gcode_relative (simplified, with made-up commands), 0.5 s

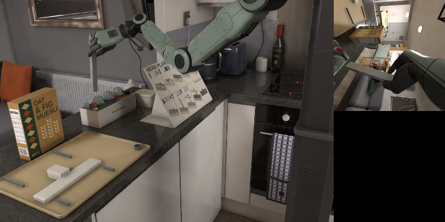R 869 -118 321, 81 1 -59, 12 97 19, 10, tips 21 36 148, 21 77 150, 8 54 76, -14 52 67. Base. Camera -173 976 603, 48 -80 -37, -86 -50 -4

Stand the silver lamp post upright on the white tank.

G91 G1 X31.3 Y-35.3 Z-41.3 A-10.1 B-4.9 C6.0 S0.0
M100 (thumb) -1.0 0.0 0.1
